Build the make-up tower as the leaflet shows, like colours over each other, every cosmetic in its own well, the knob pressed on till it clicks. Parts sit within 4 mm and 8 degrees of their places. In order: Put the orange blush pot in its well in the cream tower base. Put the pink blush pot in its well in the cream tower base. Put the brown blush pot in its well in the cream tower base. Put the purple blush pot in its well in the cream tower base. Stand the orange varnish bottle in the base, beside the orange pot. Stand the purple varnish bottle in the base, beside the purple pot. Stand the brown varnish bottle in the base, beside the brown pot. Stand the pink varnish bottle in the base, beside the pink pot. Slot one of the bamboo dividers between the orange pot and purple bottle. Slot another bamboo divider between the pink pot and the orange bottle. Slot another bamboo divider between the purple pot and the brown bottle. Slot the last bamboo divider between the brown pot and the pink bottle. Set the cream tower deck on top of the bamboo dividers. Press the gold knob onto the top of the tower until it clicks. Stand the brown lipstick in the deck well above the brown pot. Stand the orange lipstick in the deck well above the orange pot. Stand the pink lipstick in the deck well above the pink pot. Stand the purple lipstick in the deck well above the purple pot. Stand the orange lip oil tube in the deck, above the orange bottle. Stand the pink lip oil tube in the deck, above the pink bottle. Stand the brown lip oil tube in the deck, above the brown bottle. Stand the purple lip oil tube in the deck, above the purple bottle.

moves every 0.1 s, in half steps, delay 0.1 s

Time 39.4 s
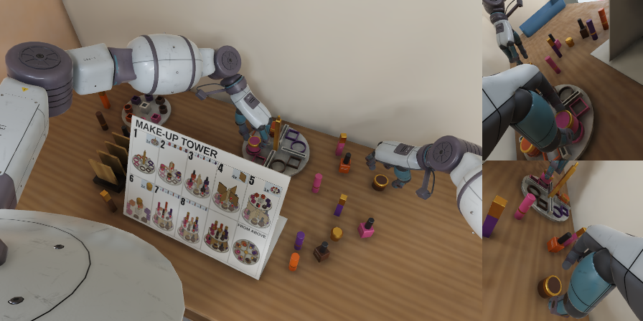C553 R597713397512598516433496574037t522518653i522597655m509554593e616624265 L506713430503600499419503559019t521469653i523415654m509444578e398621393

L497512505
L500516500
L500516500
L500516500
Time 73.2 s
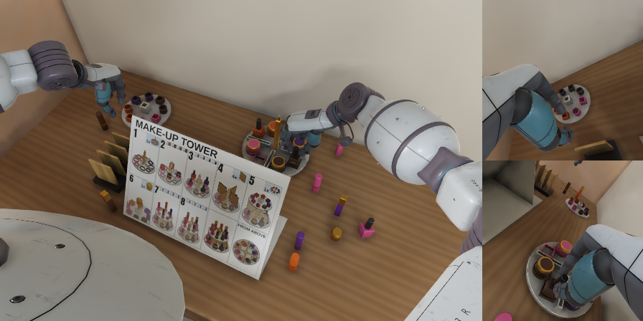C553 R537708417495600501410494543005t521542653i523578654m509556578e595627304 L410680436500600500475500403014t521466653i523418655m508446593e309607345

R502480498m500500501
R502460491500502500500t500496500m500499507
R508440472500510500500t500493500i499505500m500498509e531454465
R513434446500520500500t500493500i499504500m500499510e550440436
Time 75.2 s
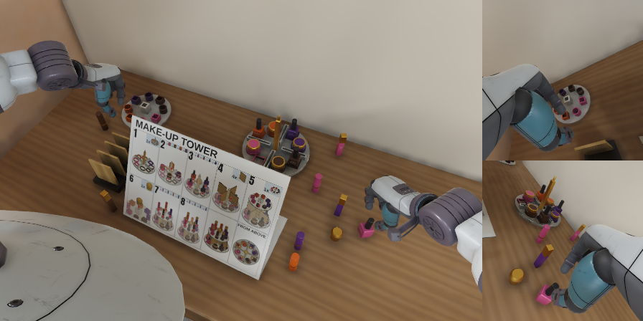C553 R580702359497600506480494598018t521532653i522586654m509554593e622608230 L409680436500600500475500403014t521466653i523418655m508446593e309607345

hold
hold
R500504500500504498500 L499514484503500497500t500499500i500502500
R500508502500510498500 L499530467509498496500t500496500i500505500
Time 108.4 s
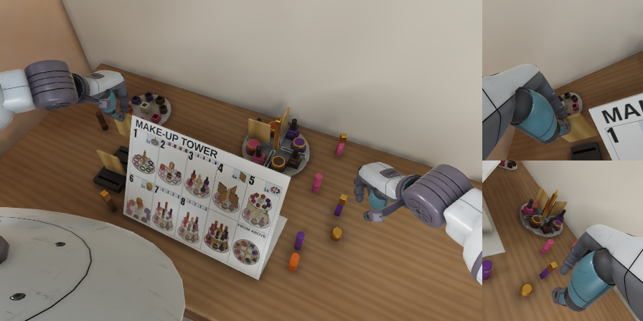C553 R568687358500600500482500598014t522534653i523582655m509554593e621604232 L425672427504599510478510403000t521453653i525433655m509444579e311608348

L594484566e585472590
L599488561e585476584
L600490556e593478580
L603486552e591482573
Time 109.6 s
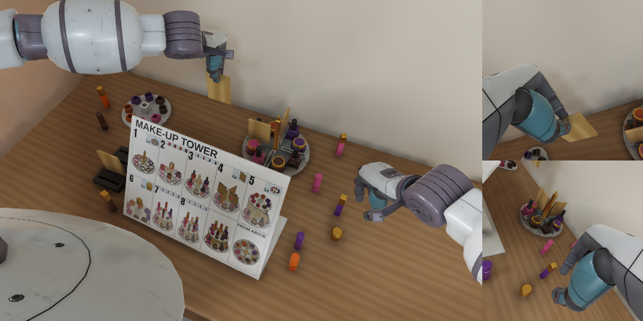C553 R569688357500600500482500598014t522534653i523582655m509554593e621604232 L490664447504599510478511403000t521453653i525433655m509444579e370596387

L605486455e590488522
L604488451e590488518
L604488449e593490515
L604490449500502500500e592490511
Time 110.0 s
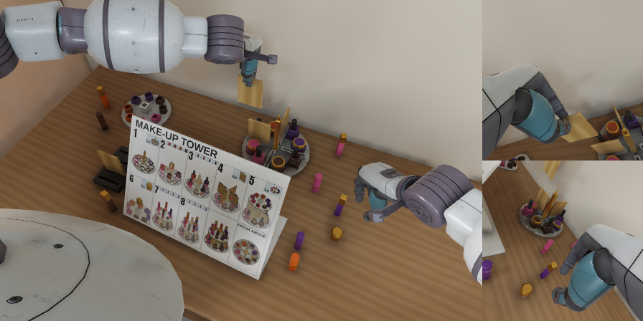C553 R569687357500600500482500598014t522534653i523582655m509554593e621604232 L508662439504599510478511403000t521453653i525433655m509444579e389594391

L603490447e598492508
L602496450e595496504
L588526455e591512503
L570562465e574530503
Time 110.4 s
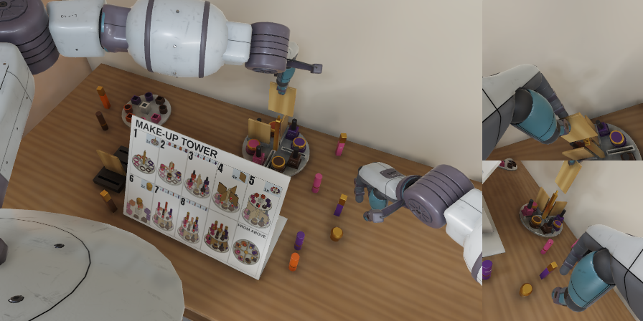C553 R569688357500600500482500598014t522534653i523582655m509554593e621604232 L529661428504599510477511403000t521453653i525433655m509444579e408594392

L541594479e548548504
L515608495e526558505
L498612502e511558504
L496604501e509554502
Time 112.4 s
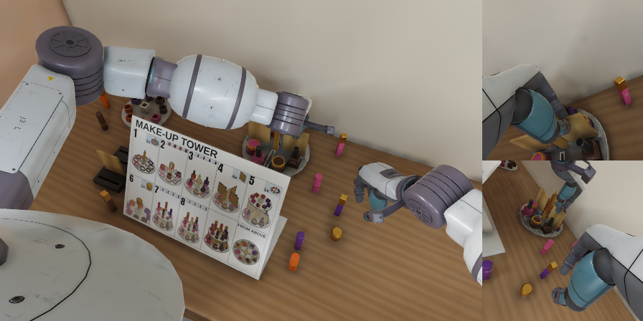C553 R569687357500600500482500598014t522534653i523582655m509554593e621604231 L537699425505599511477512403000t521453653i525433655m509444579e417614393

L500516500
L500514500
L500508500
hold
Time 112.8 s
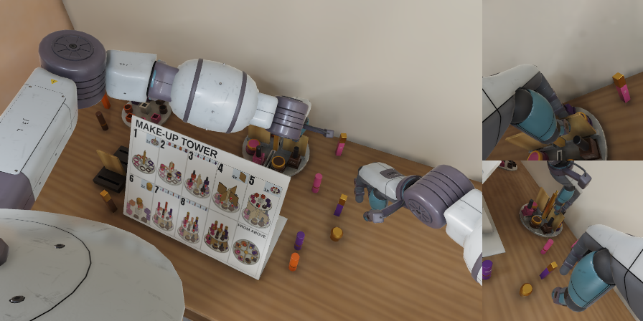C553 R569687358500600500482500598014t522534653i523582655m509554593e621604231 L537701425505599511477512403000t521453653i525433655m509444579e417615393

hold
Lt502490497i502510497
L500498500t501497499i501503499
Lt500501500i500499500e502492500
hold
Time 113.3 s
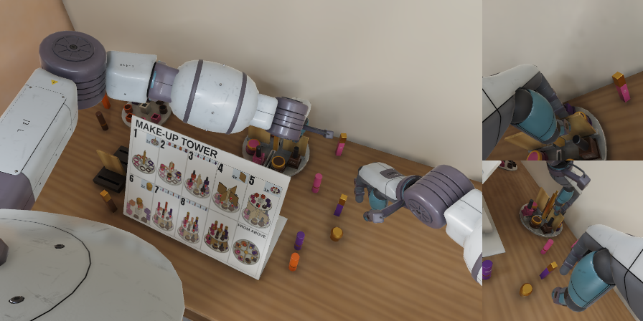C553 R569687358500600500482500598014t522534653i523582655m509554593e621604231 L536701425505599511477512403000t521455653i525431655m509444579e417615393

Lt500501500
Li500499500
Lt500503500i499497500
Lt500507500i499491500m500501503
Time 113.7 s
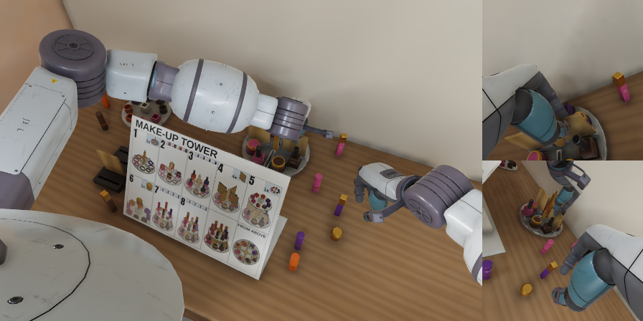C553 R569688357500600500482500598014t522534653i523582655m509554593e621604231 L537701425505599511477512403000t521457653i524429655m509445579e417614393

Li499492500m500503505
L500496500t500503500i499495500m500501509
L498480500m500500505
L495456503t500498500i500501500m500499509
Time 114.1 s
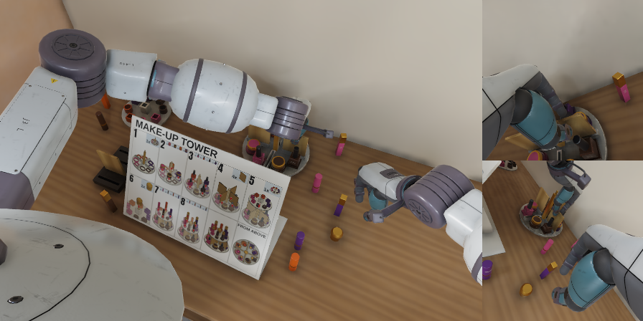C553 R569688358500600500482500598014t522534653i523582655m509554593e621604231 L536699425505599511477512403006t521461653i523423655m509446587e417614393

L484430510t501496500i501504499m500499505e474458502
L469414519t500499500i500501500m500499505e462446502
L447416532t500498500i500503500m500500501e439448501
L425434543498498500500t500501500i500499500e424464500
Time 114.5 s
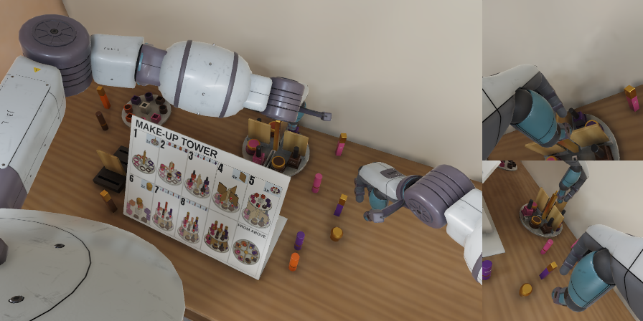C553 R569688357500600500482500598014t522534653i523582655m509554593e621604231 L529683429505599511477512403003t522459653i524425655m509446593e409605393

L411456554e409476497
L404482557e409490495
L400498558e406498491
L399506556e410502489
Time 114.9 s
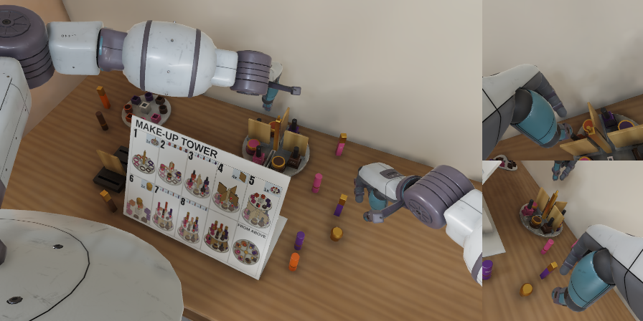C553 R568688358500600500482500598014t522534653i523582655m509554593e621604231 L511679440505599511478512403004t521460653i524424654m509446592e391602392

L399510552e413506486
L396512549e412506482
L392512541e411504478
L389514536e406508473
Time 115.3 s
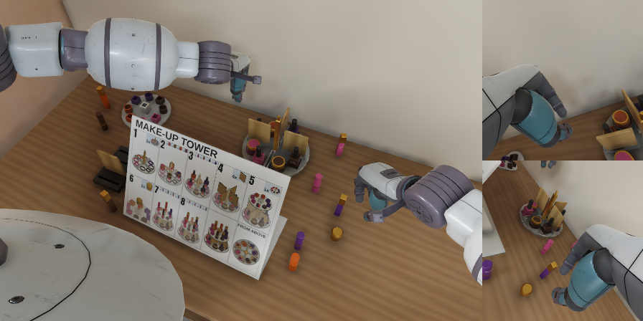C553 R569687358500600500482500598014t522534653i523582655m509554593e621604231 L490681449504599511478512403004t521460653i524424654m509446592e373603389

L389514526e405512469
L387514518e407508465
L387514506e405506459
L387512496e404508453
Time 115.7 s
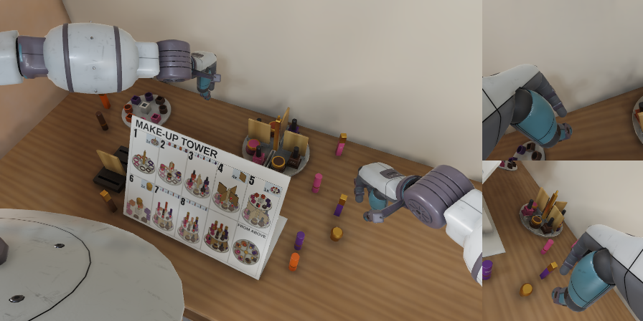C553 R569687358500600500482500598014t522534653i523582655m509554593e621604231 L464684453504599511478512403004t521460653i524424654m509446592e354605381

L388512483e403510447
L391514470e408510444
L395514457e409510438
L400512446
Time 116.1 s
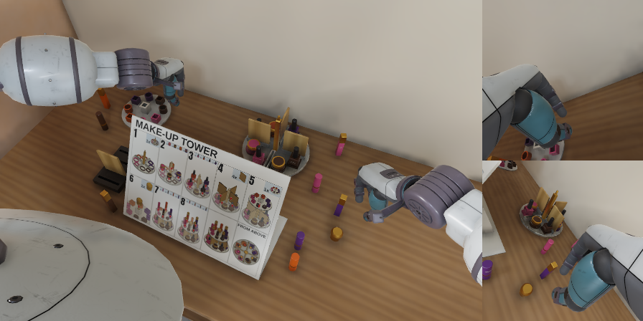C553 R569687358500600500482500598014t522534653i523582655m509554593e621604231 L445686448504599511478512403004t521460653i524424654m509446592e334607370

L406512434
L411514427
L412512425
L414512424
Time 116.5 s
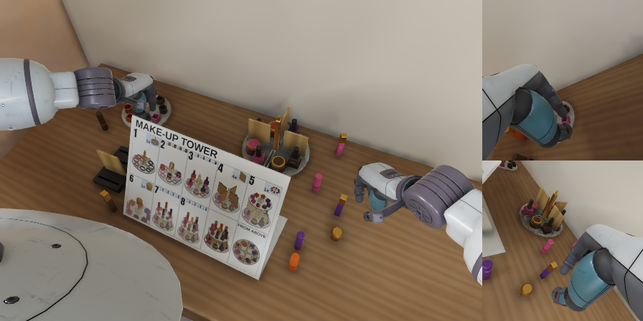C553 R569688357500600500482500598014t522534653i523582655m509554593e621603231 L424689432504599512478512403004t521460653i524424654m509446592e316611353

L416512424
L416514424
L419518427
L427520434
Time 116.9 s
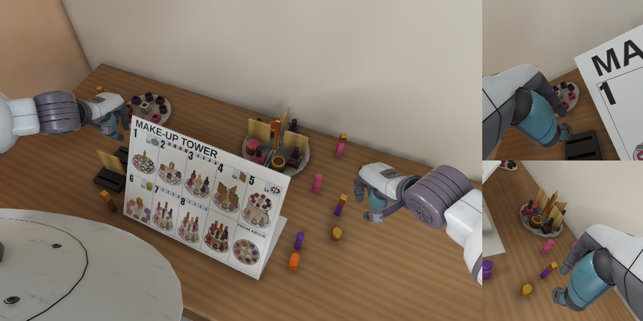C553 R568687357500600500482500598014t522534653i523582655m509554593e621603232 L407692417504599512478512403004t521460653i524424654m509446592e301614333

L446524450e464512428
L467524470e480510455
L485516489e494510481
hold
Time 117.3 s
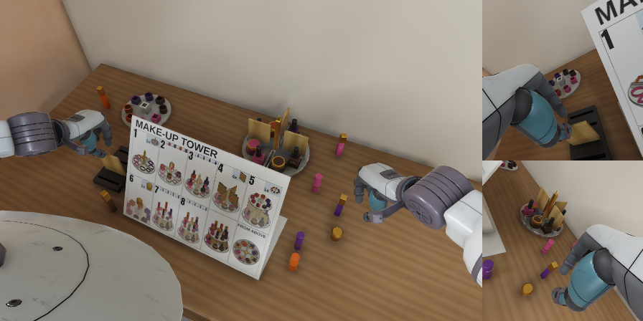C553 R568687357500600500482500598014t522534653i523582655m509554593e621604231 L401696411504599512478512403004t521460653i524424654m509446592e296616322

hold
hold
L500514498
L499530496t500499500
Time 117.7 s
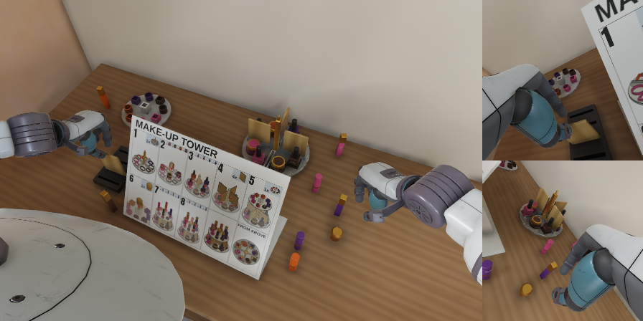C553 R569687357500600500482500598014t522534653i523582655m509554593e621604231 L401697411504599511478512403004t521460653i524424654m509446592e296616323

L500538498t500496500i500503500
L500532500
L500518500t500496500i500503500
L500506500t500497500i500503500
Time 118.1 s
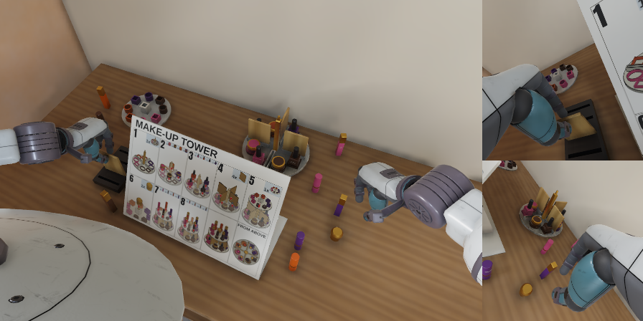C553 R569688358500600500482500598014t522534653i523582655m509554593e621604231 L401703411504599511478512403000t522456653i524427655m509446592e297616325

Lt500497500i501503500
Lt500497500i501503500
Lt499497500i500504500
Lt500499500i500501500
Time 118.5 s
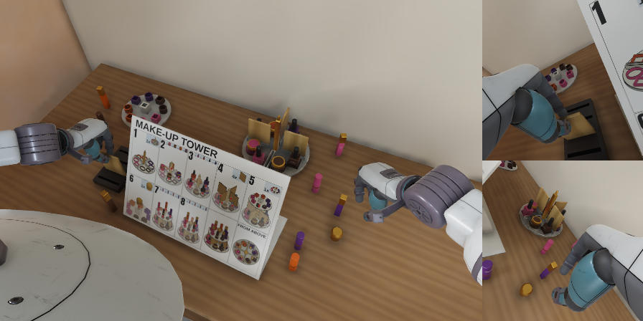C553 R569687357500600500482500598014t522534653i523582655m509554593e621604231 L401703411504599511478512403000t521453653i524430655m509446592e297616325

Lt501494498i501506498m500500498
L500498500t501488495i502511495m500501496
L500486500t501486495i502513495
L500470500i502513495m500500496
L502454502m500500496
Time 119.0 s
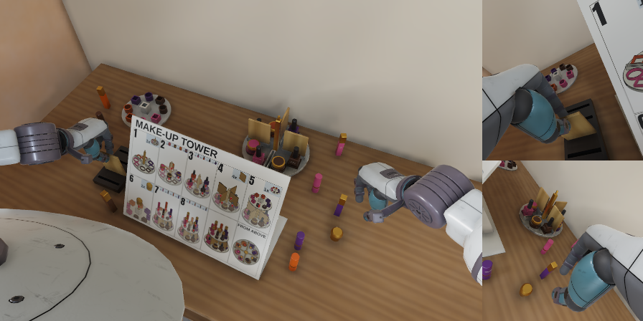C553 R569688358500600500482500598014t522534653i523582655m509554593e621604231 L401701411504599511478512403000t521452652i525431654m509447589e296616324

L509446506498504500500m500500496
L533442520498514500500m500500496
L559444537498524502500
L580452550498532502500t502487496m500500496
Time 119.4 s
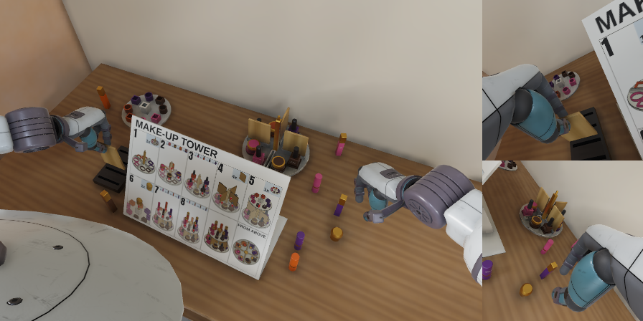C553 R568687357500600500482500598014t522534653i523582655m509554593e621604231 L407689414504599510470511405000t521452652i525431654m509446583e298615327

L590462557498536502500
L594472558498538500500e554478589
L594476556500538500500m500499498e559476586
L593478554500538500500e563476583
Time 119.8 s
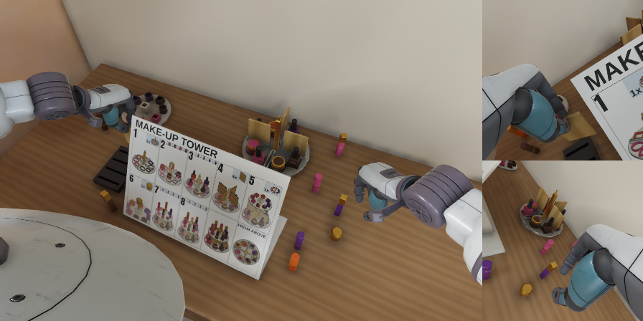C553 R569688358500600500482500598014t522534653i523582655m509554593e621604232 L426682426505600508446509416000t521451652i525431654m509446580e309610345

L596484547498538500500e566478580
L597484541500538498500m500499499e572474577
L597482534500538498500
L596482527500538500500
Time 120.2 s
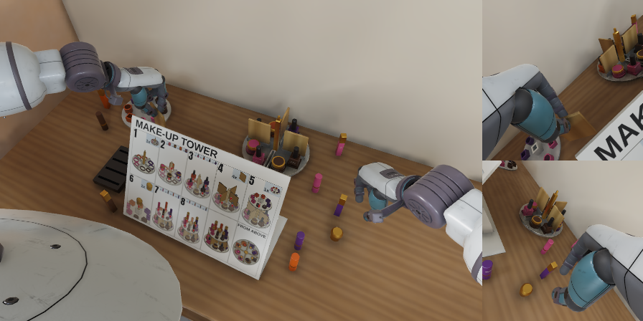C553 R569688358500600500482500598014t522534653i523582655m509554593e621604232 L446679434506600505425508434000t521451652i525431654m509445579e323605361

L596480520500538500500
L596484510500538498500
L598482502500538498500e572494552
L599484493500538498500e576492549
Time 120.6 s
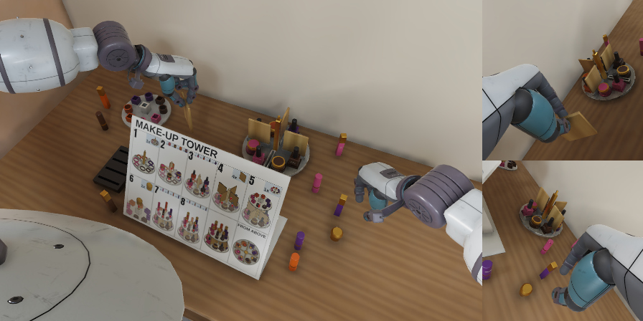C553 R569687358500600500482500598014t522534653i523582655m509554593e621604232 L466675436507600502410508456000t521451652i525431654m509445579e339603373

L599482485500538498500
L601480474500538498500
L599486467500538498500e576510539
L600486462499538496500e575510535
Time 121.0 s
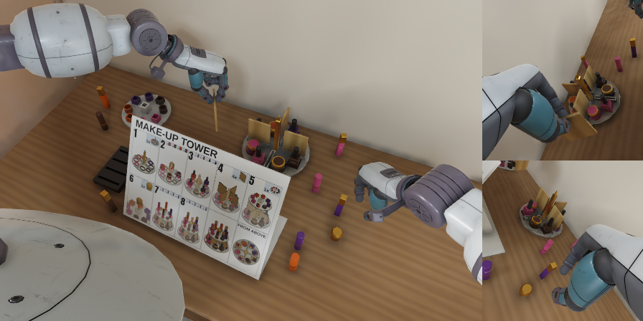C553 R569688357500600500482500598014t522534653i523582655m509554593e621604232 L484672432508600500403508479000t521451652i525431654m509445579e355604382

L602488460499538496500e581512534
L601504456500536498500e582522532
L599520456502536498500e588530530
L586548461500532498500e583542525
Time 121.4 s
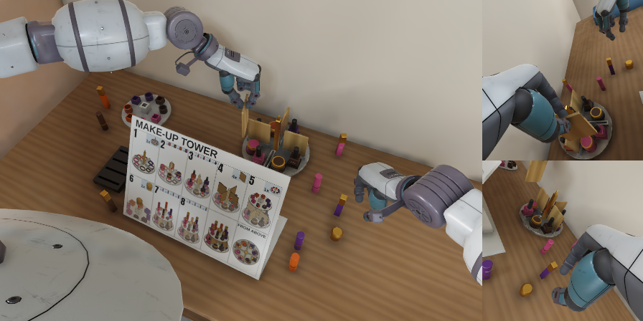C553 R569687357500600500482500598014t522534653i523582655m509554593e621604232 L504671424510600498401510505000t521451652i525431654m509445579e372607389

L571568470499526496500e574550519
L545586480500518498500e549554510
L524590489502510498500e529554504
L509574496e515542501
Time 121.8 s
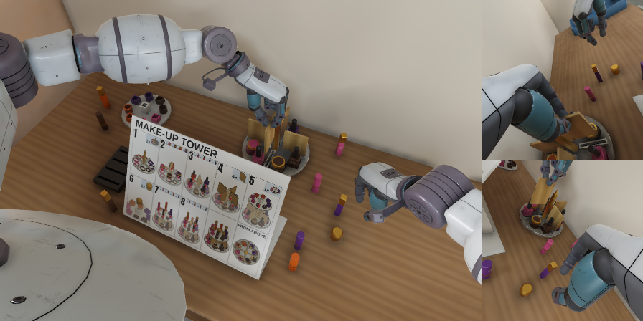C553 R569688358500600500482500598014t522534653i523582655m509554593e621604232 L517688418510599496403511522000t521451652i525431654m509445579e384618391

L502550500e506528499
L500524500e502512500
L500510498500500500500
hold
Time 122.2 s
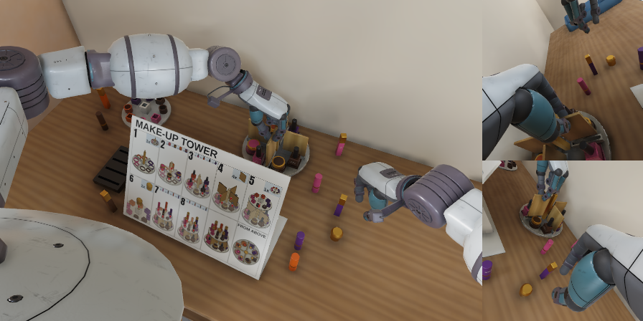C553 R568688357500600500482500598014t522534653i523582655m509554593e621604232 L518695418511599496403511522000t521451652i525431654m509445579e385622391

L500498500
hold
hold
L496500501500502502500
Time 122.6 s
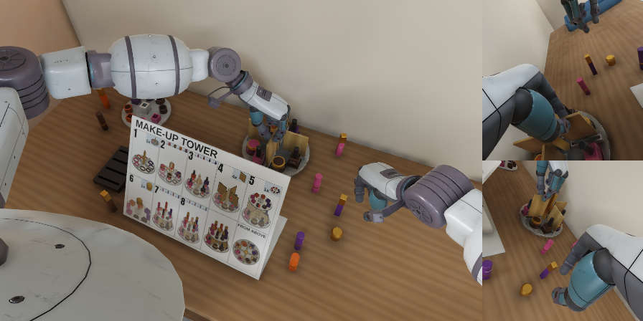C553 R569687357500600500482500598014t522534653i523582655m509554593e621604231 L518695418511599496403511523000t521451652i525431654m509445579e385622391

L492502502
L494506501500502502500
L498510500
L500510500
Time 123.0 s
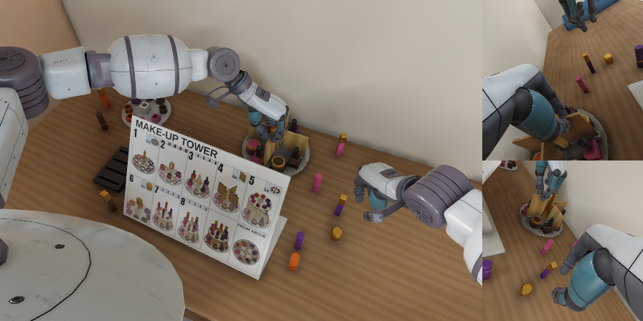C553 R569687357500600500482500598014t522534653i523582655m509554593e621604231 L517696418509599496403510524000t521451652i525431654m509445579e385622391

L500508502
L500508500
L500510500
L500514500
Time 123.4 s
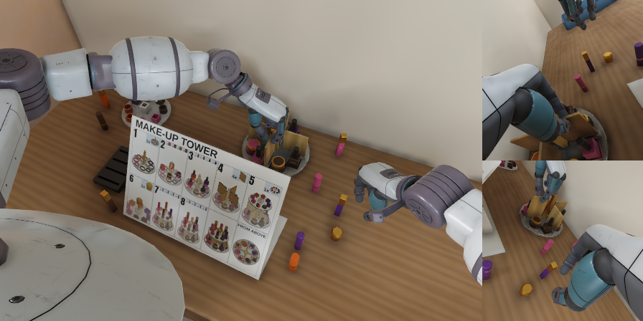C553 R569687357500600500482500598014t522534653i523582655m509554593e621604231 L517698418509599496403510524000t521451652i525431654m509445579e385623391

L500516500
L500516500
L500514500
hold
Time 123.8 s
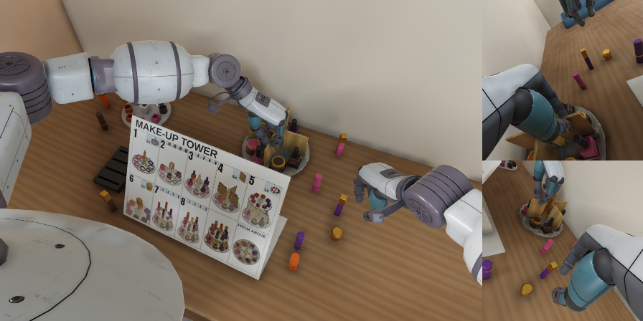C553 R569687358500600500482500598014t522534653i523582655m509554593e621604231 L517701418509599496403510524000t521451652i525431654m509445579e385625391

hold
L500500498
hold
hold
